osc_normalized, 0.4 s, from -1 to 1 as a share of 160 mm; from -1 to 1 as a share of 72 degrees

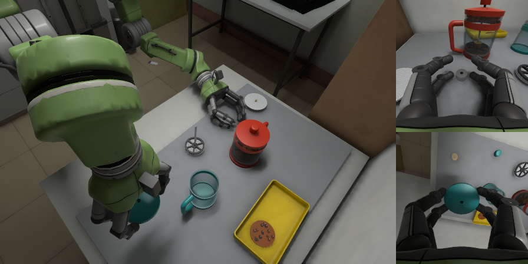R 671 -231 215, 0 0 -100, -26 97 0, 54, tips 19 -35 146, 18 35 146, -18 35 146, -18 -36 146. L 602 157 43, 95 -17 -24, -18 -98 0, 33, tips 18 24 147, 18 -25 147, -18 -24 146, -18 24 147. Base. Camera 825 -265 600, -39 44 -81, 71 70 4

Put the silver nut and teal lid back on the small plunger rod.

[0.000, 0.000, 0.000, 0.000, 0.000, 0.000, 0.37, 0.000, 0.000, 0.000, 0.000, 0.000, 0.000, 0.000, 0.000, 0.000, 0.000, 0.000, 0.000, 0.006, -0.001, -0.004, 0.000, 0.000, 0.000, 0.64, 0.000, -0.051, 0.000, 0.000, 0.030, 0.000, 0.000, 0.052, -0.001, 0.000, -0.033, -0.001, 0.000, 0.000, 0.000]
